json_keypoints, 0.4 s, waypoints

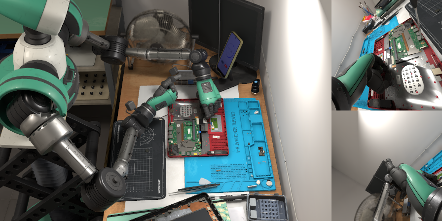R 418 109 221, 12 94 33, 98 -17 14, 0, tips 54 100 77, 23 46 56, 5 44 53, -12 42 47, -29 40 44. L 547 111 9, 1 -1 -100, -26 97 -2, 1, tips 18 -35 107, 18 -59 108, 6 -43 74, -10 -40 66, -22 -39 60. Base. Camera 439 -1183 1246, -2 73 -68, 100 -3 -6
{"right": {"points": [403.7, -3.7, 181.9, 407.9, 110.6, 219.7, 427.4, 107.2, 222.4], "thumb": [53.7, 99.7, 77.5], "index": [22.6, 46.5, 56.4], "middle": [5.1, 44.4, 53.1], "ring": [-12.2, 41.9, 46.6], "little": [-28.8, 40.4, 43.6]}, "left": {"points": [545.9, 112.8, 129.1, 544.2, 121.1, 9.0, 549.6, 101.1, 9.3], "thumb": [17.7, -35.2, 106.5], "index": [18.2, -58.6, 108.2], "middle": [6.3, -43.3, 74.3], "ring": [-10.0, -40.0, 65.9], "little": [-21.6, -38.6, 59.6]}, "base": [0.0, 0.0, 0.000]}

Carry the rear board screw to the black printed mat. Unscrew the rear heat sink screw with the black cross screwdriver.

{"right": {"points": [403.8, -2.9, 184.4, 408.4, 111.5, 221.8, 427.9, 108.1, 224.6], "thumb": [54.6, 99.6, 77.3], "index": [23.0, 47.7, 55.5], "middle": [5.0, 45.5, 53.2], "ring": [-12.3, 43.9, 45.9], "little": [-29.0, 41.5, 42.9]}, "left": {"points": [546.1, 112.0, 122.7, 543.6, 121.6, 2.7, 549.0, 101.6, 2.7], "thumb": [17.8, -35.0, 105.9], "index": [18.2, -58.7, 108.9], "middle": [6.2, -43.3, 74.4], "ring": [-10.0, -40.2, 65.8], "little": [-21.4, -38.6, 59.6]}, "base": [-0.3, -0.2, 0.000]}
